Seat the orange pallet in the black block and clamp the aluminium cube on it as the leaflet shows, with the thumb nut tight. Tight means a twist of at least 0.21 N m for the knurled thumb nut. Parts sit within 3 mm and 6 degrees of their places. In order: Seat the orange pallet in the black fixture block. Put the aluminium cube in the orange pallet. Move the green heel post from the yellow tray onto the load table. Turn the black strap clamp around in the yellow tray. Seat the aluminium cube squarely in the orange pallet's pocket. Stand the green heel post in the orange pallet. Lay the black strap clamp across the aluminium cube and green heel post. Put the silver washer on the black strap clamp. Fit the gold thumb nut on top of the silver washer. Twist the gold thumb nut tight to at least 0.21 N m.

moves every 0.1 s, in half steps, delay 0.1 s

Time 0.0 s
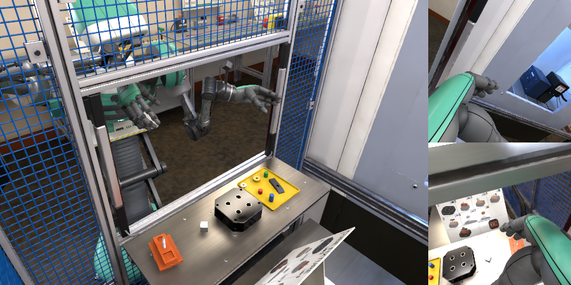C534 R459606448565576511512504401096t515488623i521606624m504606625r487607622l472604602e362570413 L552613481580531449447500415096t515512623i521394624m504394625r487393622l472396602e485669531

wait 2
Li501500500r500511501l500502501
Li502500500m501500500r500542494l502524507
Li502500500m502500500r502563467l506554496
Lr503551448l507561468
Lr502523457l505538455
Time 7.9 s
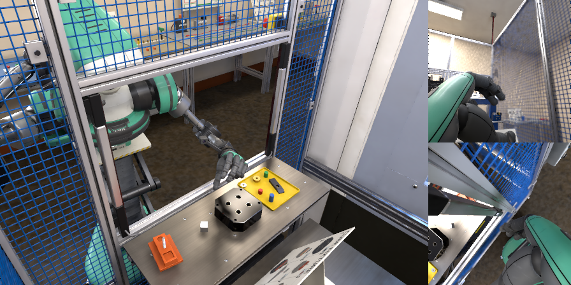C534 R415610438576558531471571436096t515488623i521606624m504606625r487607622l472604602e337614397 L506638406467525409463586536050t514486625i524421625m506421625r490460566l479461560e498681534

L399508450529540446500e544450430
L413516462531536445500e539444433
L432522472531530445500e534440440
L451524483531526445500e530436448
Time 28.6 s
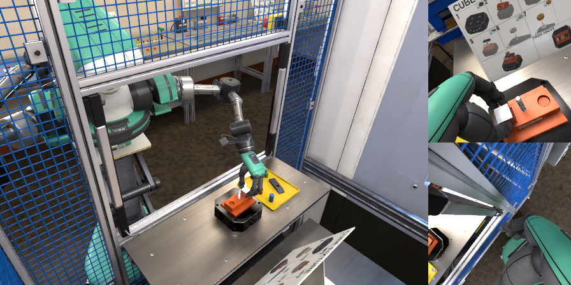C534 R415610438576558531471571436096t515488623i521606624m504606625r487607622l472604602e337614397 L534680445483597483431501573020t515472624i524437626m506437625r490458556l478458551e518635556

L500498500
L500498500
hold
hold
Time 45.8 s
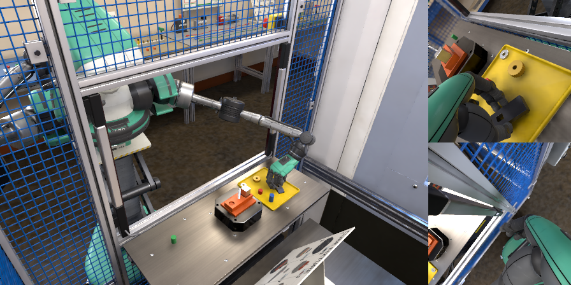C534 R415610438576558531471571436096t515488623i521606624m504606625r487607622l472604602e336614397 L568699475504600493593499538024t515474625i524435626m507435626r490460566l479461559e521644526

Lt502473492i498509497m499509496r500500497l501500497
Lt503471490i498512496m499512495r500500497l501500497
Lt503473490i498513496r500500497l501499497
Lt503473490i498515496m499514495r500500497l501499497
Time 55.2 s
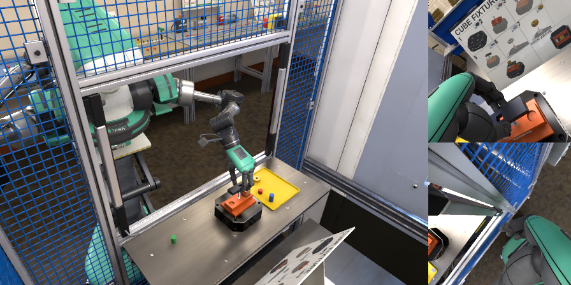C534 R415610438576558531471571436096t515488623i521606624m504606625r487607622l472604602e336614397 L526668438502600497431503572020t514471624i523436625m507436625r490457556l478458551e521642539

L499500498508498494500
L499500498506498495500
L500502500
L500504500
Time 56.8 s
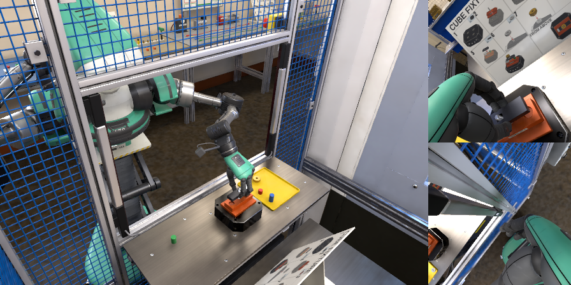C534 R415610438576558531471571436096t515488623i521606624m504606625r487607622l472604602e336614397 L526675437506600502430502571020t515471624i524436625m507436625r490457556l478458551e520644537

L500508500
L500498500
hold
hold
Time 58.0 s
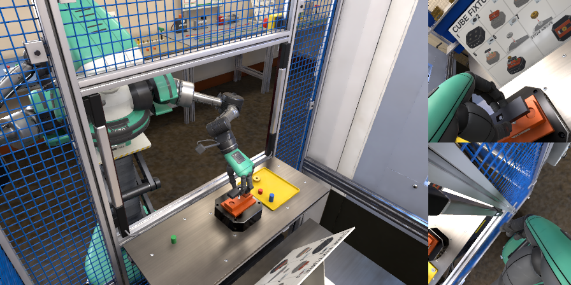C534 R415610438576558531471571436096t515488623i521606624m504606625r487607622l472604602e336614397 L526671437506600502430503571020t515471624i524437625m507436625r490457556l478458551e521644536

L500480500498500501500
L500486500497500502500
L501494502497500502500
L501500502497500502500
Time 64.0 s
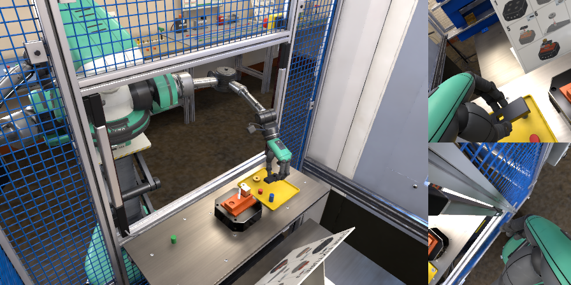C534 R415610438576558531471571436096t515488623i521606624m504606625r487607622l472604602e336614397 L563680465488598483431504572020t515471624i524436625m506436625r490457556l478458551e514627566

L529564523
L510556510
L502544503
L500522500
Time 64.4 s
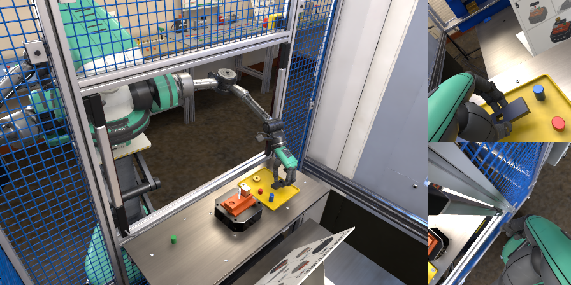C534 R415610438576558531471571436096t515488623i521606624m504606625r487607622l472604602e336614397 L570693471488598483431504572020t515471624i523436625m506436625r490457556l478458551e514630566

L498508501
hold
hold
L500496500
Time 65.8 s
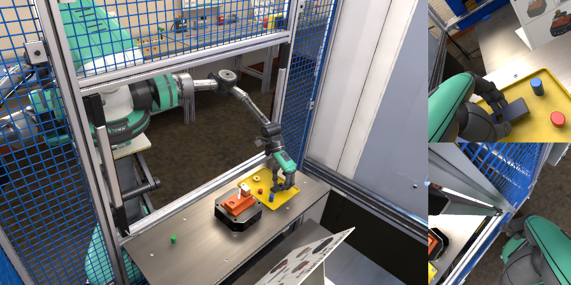C534 R415610438576558531471571436096t515488623i521606624m504606625r487607622l472604602e336614397 L570697471490598484431505572020t514471624i523436625m506436625r490457556l478458551e514631565

L498498501502500499500
L498498501502500499500
L500500500502500499500t504473490m499513495
L499500498502500499500
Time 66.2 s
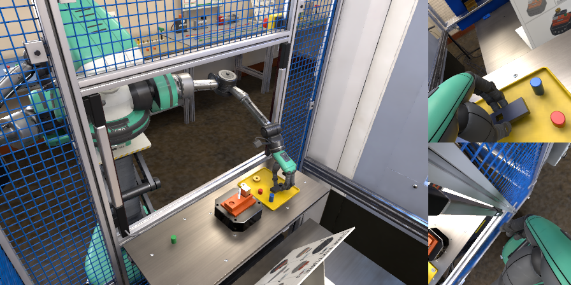C534 R415610438576558531471571436096t515488623i521606624m504606625r487607622l472604602e336614397 L570697471491598485431504572020t514471624i523436625m506436625r490457556l478458551e514631565

L500498500502500499500
L499498498502500499500
L499498498502500499500
L497498500503500498500
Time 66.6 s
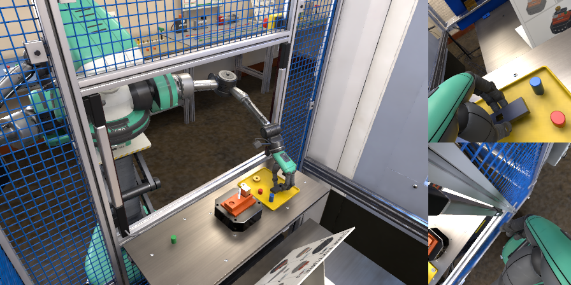C534 R415610438576558531471571436096t515488623i521606624m504606625r487607622l472604602e336614397 L570697470492599486431504572020t514471624i523436625m506436625r490457556l478458551e515631565

L498498501
hold
L500500500500500497500
hold
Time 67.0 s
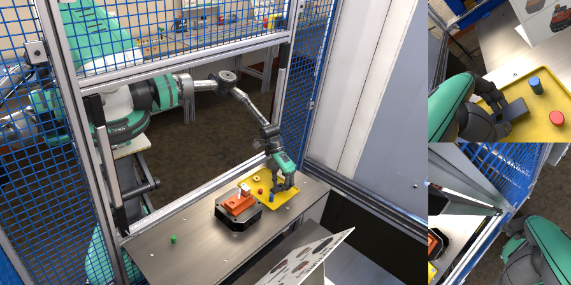C534 R415610438576558531471571436096t515488623i521606624m504606625r487607622l472604602e336614397 L570697470493599488431504572020t514471624i523436625m506436625r490457556l478458551e515631565

L500500500502500499500
L500502500
L500504500
L498506501
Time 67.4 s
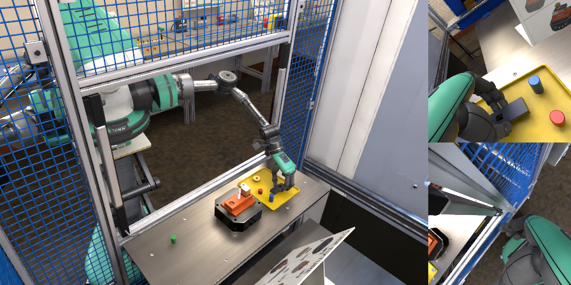C534 R415610438576558531471571436096t515488623i521606624m504606625r487607622l472604602e336614397 L570698470494599489431504572020t514471624i523436625m506436625r490457556l478458551e515632565

L498506501
L498506501
L500506500
L500498500
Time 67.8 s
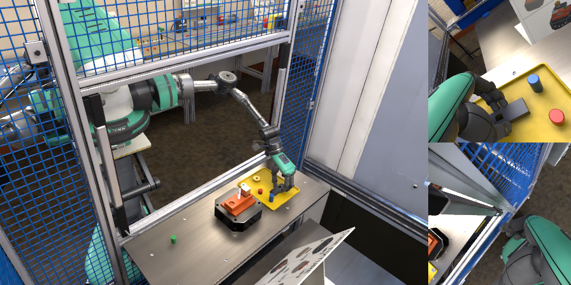C534 R415610438576558531471571436096t515488623i521606624m504606625r487607622l472604602e336614397 L570699470494599488431504572020t514471624i523436625m506436625r490457556l478458551e515632565

hold
hold
hold
hold
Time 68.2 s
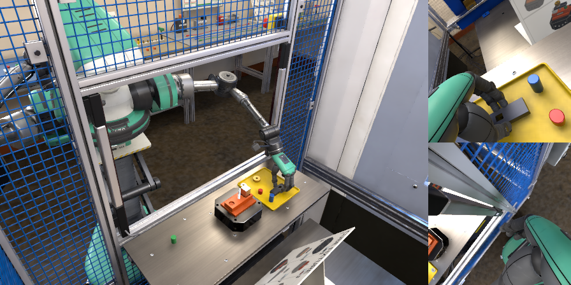C534 R415610438576558531471571436096t515488623i521606624m504606625r487607622l472604602e336614397 L570699470494599489431504572020t514471624i523436625m506436625r490457556l478458551e515632564

hold
Lt502486496i499507498m500506498
Lt501500500i500501500m500501500
Lt500501500i500499500m500499500
Lt500501500i500498500m500498500
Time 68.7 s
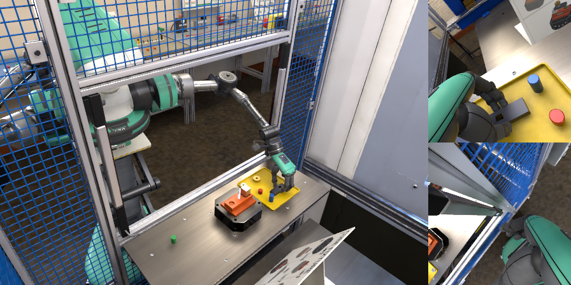C534 R415610438576558531471571436096t515488623i521606624m504606625r487607622l472604602e336614397 L570699470494599489431504572022t515472624i524436626m506435625r490457556l478458551e515632564

Lt500501500i500498500m500498500
Lt500502500i500497500m500497500
Lt500506500i500495500m500495500r500502503l501502502
Lt500505500i500495500r500501503l501502503
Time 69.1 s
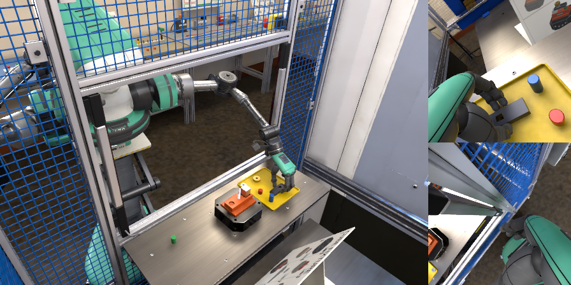C534 R415610438576558531471571436096t515488623i521606624m504606625r487607622l472604602e336614397 L570699470494599488431504572028t514475625i524432626m506432626r490457556l478458551e515632565

Lt500503500r500502507l500502505
Ll500501504
Lt501499500r500500504
Lr500500502l501500502
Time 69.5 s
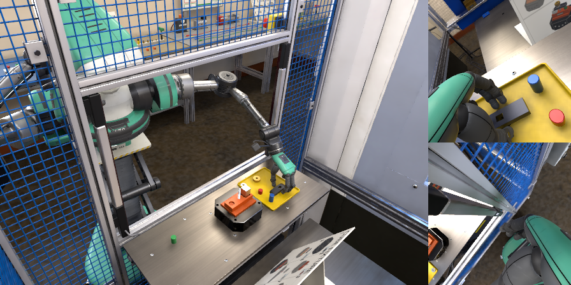C534 R415610438576558531471571436096t515488623i521606624m504606625r487607622l472604602e336614397 L570699470494599488431504572036t514479625i524428626m506429626r490459563l478461557e515632565

Lr500500502
Ll501500502
Ll500500502
Lr500501501
hold
L496488498
L488464494499500496500
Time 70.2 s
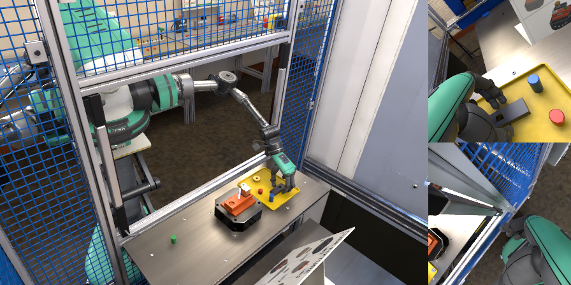C534 R415610438576558531471571436096t515488623i521606624m504606625r487607622l472604602e336614397 L570698470494599489431504572035t515478625i524428626m506429626r490460566l478461560e515632565

L469448481497500490500
L440444463495500481500
L422446450494500479500
L416446446493500485500
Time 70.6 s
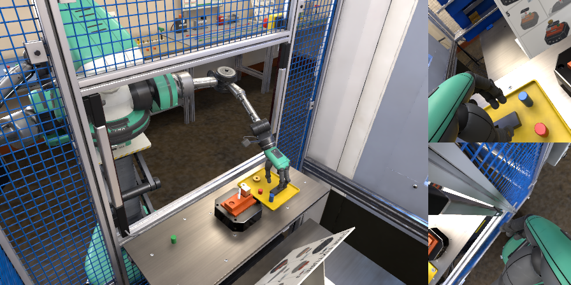C534 R415610438576558531471571436096t515488623i521606624m504606625r487607622l472604602e336614397 L561688465504599486432513572035t515478625i524428626m506429626r490460566l478461560e514628567

L419446447494502499500
L424448446497502515500
L429452449497504528500
L436454451498504532500
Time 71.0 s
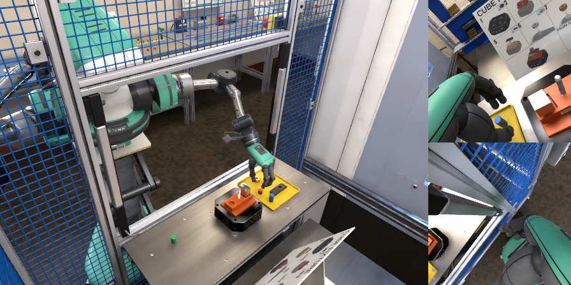C534 R415610438576558531471571436096t515488623i521606624m504606625r487607622l472604602e336614397 L544677453501598482432513572035t515478625i524428626m506429626r490460566l478461560e515629565

L450470463498504530500
L467494478501504520500
L484508490500502510500
L495506497
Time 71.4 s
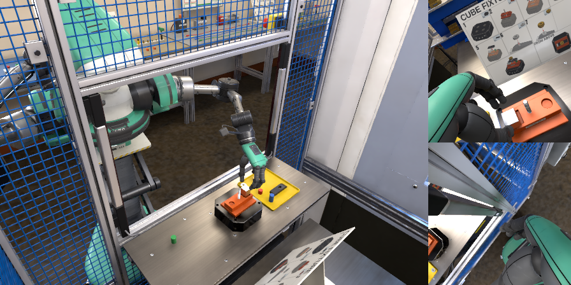C534 R415610438576558531471571436096t515488623i521606624m504606625r487607622l472604602e336614397 L534673447483597482433502574035t515478625i524428626m506429626r490460566l478461560e517636558

hold
hold
L502514499498502501500
L503528498498504501500
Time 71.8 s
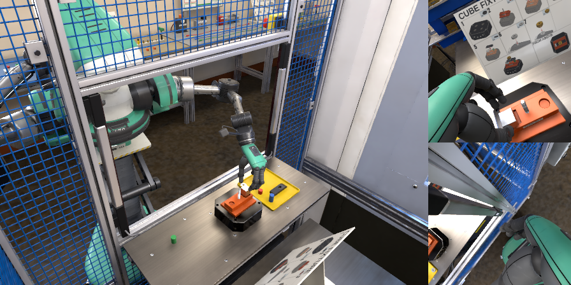C534 R415610438576558531471571436096t515488623i521606624m504606625r487607622l472604602e336614397 L534673446482597482433501574035t515478625i524428626m506429626r490460566l478461560e517637558

L503530498
L500524500
L500514500
hold
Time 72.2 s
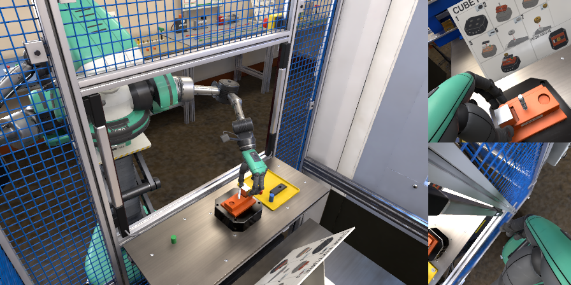C534 R415610438576558531471571436096t515488623i521606624m504606625r487607622l472604602e336614397 L534679446481596482434501575035t515478625i524428626m506429626r490460566l478461560e517638558

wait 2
Lt500494500i500506500m500506500
hold
Lt500494500i500506500m500506500
Lt500495500i500506500m500506500
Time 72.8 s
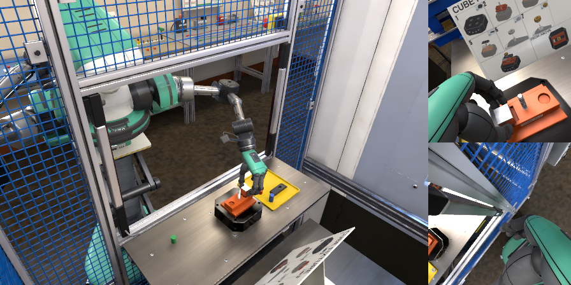C534 R415610438576558531471571436096t515488623i521606624m504606625r487607622l472604602e336614397 L534680446481596482434501575026t515474625i524432626m506433626r490460566l478461560e517638558

Lt499500500i500506500m500501500
Lt500496499i500503499m500502499
Lt501488496i499504498m500505497r500499498l501500498
Lt502481494i499506497m500508496r500500497l501500497
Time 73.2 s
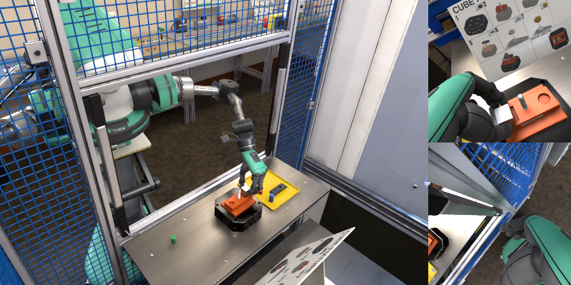C534 R415610438576558531471571436096t515488623i521606624m504606625r487607622l472604602e336614397 L534680446481596482434501575023t515474625i524437626m506435626r490460566l478461560e517638558

Lt502481495i499508498r500500497
Li499509498m499508497r500500497l501500497
Lr500500497
Li498509497r500500497l501500498
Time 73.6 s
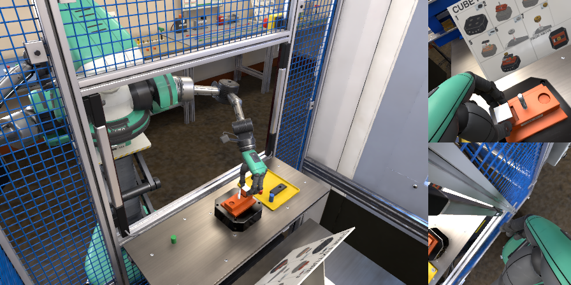C534 R415610438576558531471571436096t515488623i521606624m504606625r487607622l472604602e336614397 L534680446481596482434501575020t515471624i524436626m506436625r490460563l479461557e517638558

Lm500509497r500500497l500500498
L500496500
L500492500r500499497l500500498
L498490497500498500500
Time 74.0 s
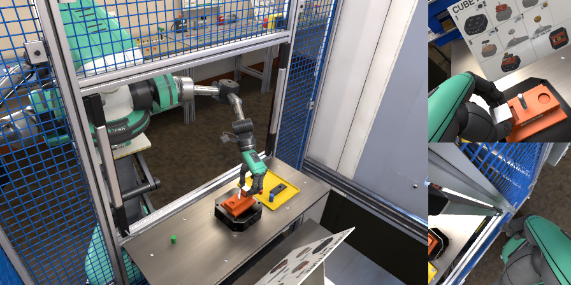C534 R415610438576558531471571436096t515488623i521606624m504606625r487607622l472604602e336614397 L534679446481596482434501575020t515471625i523436625m506436625r490460559l479461554e517638558

L496492495502496499500
L496494495502496499500r500499499l500499499
hold
hold
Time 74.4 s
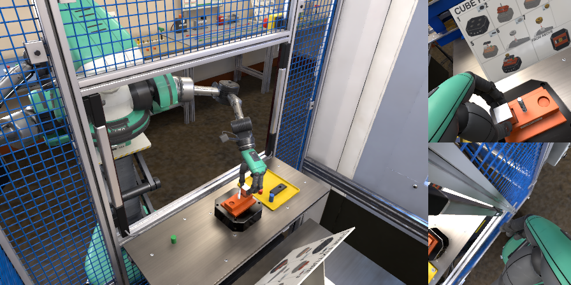C534 R415610438576558531471571436096t515488623i521606624m504606625r487607622l472604602e336614397 L534678445482597482432501573020t515471625i523436625m506436625r490459557l479461552e517639557

Lr499499499l500499499
hold
L500502500
L500506500498500501500
L500508500
L500506500
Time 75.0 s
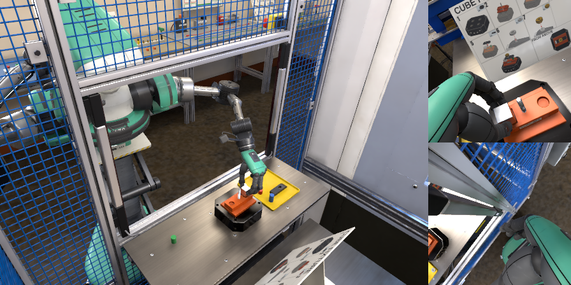C534 R415610438576558531471571436096t515488623i521606624m504606625r487607622l472604602e336614397 L534679445482597481432501573020t515471625i523436625m506436625r490458556l478459551e517639557

hold
L498502501
L498504501
L500506500
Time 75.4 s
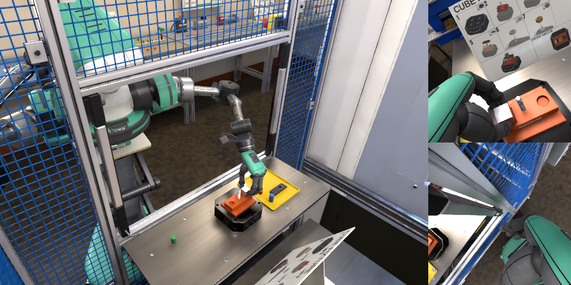C534 R415610438576558531471571436096t515488623i521606624m504606625r487607622l472604602e336614397 L534680445482596481432501573020t515471625i523436625m506436625r490458556l478459551e517639557

L500508500
L500508500
L500498500
hold
